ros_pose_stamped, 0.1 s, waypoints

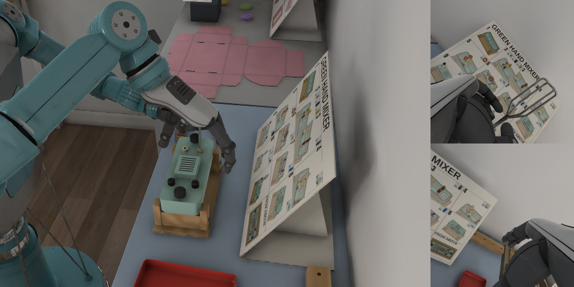R 578 -260 303, 0 0 -100, 90 -44 0, 96, tips 15 -12 123, 21 106 124, 4 106 125. L 584 -39 167, 35 -94 0, -93 -35 12, 11, tips 18 -28 106, 18 -65 108, 6 -43 74. Base. Camera 603 -784 768, 1 76 -65, 100 -2 -1
right_pose: {position: {x: 0.5777, y: -0.2603, z: 0.3025}, orientation: {x: 0.848, y: 0.530, z: 0.000, w: 0.000}}
right_gripper: {position: 0.0960}
right_thumb: {thumb_x: 0.0150, thumb_y: -0.0120, thumb_z: 0.1231}
right_index: {index_x: 0.0212, index_y: 0.1056, index_z: 0.1243}
right_middle: {middle_x: 0.0040, middle_y: 0.1063, middle_z: 0.1253}
left_pose: {position: {x: 0.5839, y: -0.0393, z: 0.1667}, orientation: {x: 0.605, y: -0.366, z: 0.556, w: 0.437}}
left_gripper: {position: 0.0110}
left_thumb: {thumb_x: 0.0177, thumb_y: -0.0284, thumb_z: 0.1064}
left_index: {index_x: 0.0177, index_y: -0.0655, index_z: 0.1076}
left_middle: {middle_x: 0.0063, middle_y: -0.0434, middle_z: 0.0741}
base: {forward: 0.0000, left: 0.0000, turn_left: 0.000}

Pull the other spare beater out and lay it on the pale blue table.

right_pose: {position: {x: 0.5777, y: -0.2605, z: 0.3023}, orientation: {x: 0.847, y: 0.532, z: 0.000, w: 0.000}}
left_pose: {position: {x: 0.5839, y: -0.0393, z: 0.1666}, orientation: {x: 0.605, y: -0.369, z: 0.554, w: 0.437}}
left_gripper: {position: 0.0035}
left_thumb: {thumb_x: 0.0177, thumb_y: -0.0334, thumb_z: 0.1064}
left_index: {index_x: 0.0177, index_y: -0.0605, index_z: 0.1076}
left_middle: {middle_x: 0.0063, middle_y: -0.0432, middle_z: 0.0734}
base: {forward: -0.0001, left: 0.0000, turn_left: 0.000}
